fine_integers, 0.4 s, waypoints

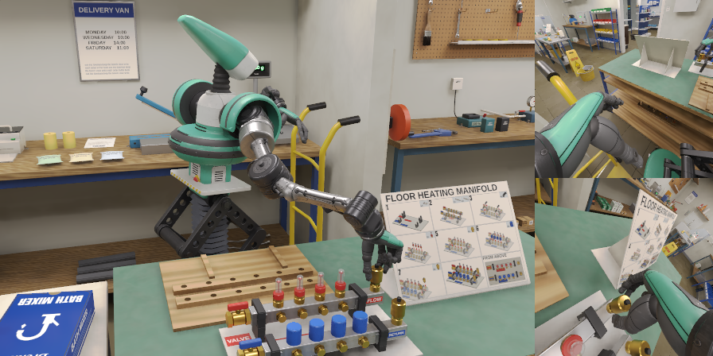R 39 -776 136, 0 -1 -100, 98 21 0, 41, tips 15 18 125, 24 75 126, 7 75 126, -10 40 66, -22 39 60. L 336 22 263, -39 -38 -84, -66 75 -3, 96, tips 15 12 123, 21 -106 124, 4 -106 125, -13 -107 122, -28 -104 102. Base. Camera -765 -1533 724, 51 80 -31, 84 -54 1
3950,-77585,13621,19760,24346,-59,4140,1498,1849,12471,2395,7460,12573,668,7518,12554,-988,4001,6582,-2161,3915,5978,33573,2172,26332,9096,-24412,3071,9600,1509,1199,12309,2106,-10568,12422,400,-10622,12529,-1251,-10689,12155,-2811,-10441,10220,0,0,0

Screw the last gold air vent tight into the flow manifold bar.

3950,-77596,13626,19908,24344,-50,3131,1498,2449,12471,2395,6860,12573,668,6918,12554,-990,4008,6574,-2142,3915,5981,33584,2177,26329,9096,-24409,3070,9600,1509,1199,12309,2107,-10567,12423,400,-10621,12529,-1251,-10689,12155,-2811,-10441,10220,-2,-5,-1
